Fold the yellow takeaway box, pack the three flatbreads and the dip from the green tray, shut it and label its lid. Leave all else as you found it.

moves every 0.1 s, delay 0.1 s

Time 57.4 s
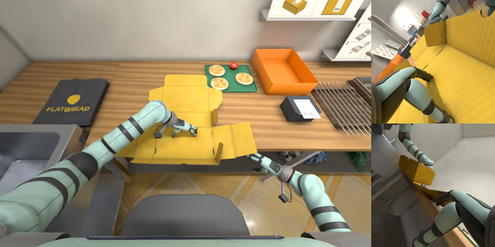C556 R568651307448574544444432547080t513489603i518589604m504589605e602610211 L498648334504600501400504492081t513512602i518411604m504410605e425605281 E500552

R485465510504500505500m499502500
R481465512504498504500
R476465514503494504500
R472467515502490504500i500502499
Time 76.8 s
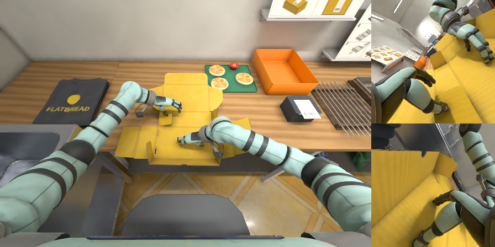C556 R506648323498598521400496506080t513488603i518586605m504590605e593603278 L486638358527596504405528484051t514492605i517429605m504429605e425598288 E500552

Ri501488502 L498498501501500499500
L489488498501500494500
L481481496501500490500t499499500
L479481496502500489500t499500500
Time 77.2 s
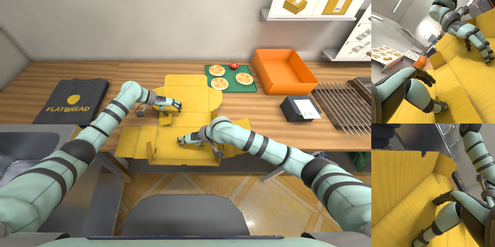C556 R506648323497598521400496506080t513488603i518586605m504590605e593603278 L483634357534594506407534484049t514491605i517429605m504429605e422599286 E500552

Rt506515504 L487489498502500493500
L496496500500500497500t499501500
hold
Rt507516504 Lt499501499
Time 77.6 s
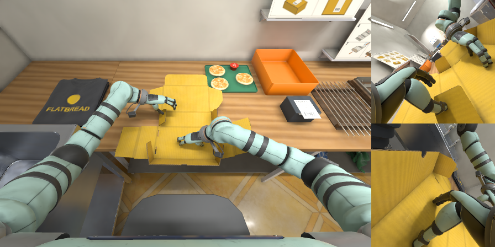C556 R506648323497598521400496506080t513488603i518585605m504590605e593603278 L479631357540592507410540484050t513491605i517429605m504429605e419600285 E500552

L499495498t499505499i500496500m500497500
L493483492500499500500t500512499i500491500m500491500
L484476483500496500500t500515500i500485500m500486500
Rt506517504 L472482473500492499500t501515499m500484500
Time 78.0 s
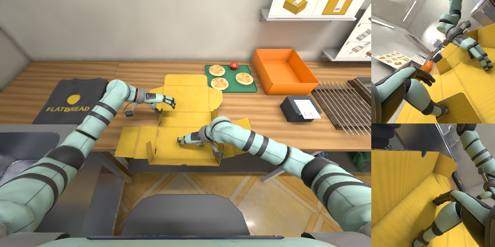C556 R506648323497598521400496506080t513488603i518585605m504590605e593603278 L476625353539592509410540482068t512501604i517421605m504421605e413600281 E500552

L462491465500489499500i500492499
L455497460500487499500i500496499
L452500458499486498500
L452503457499486498500
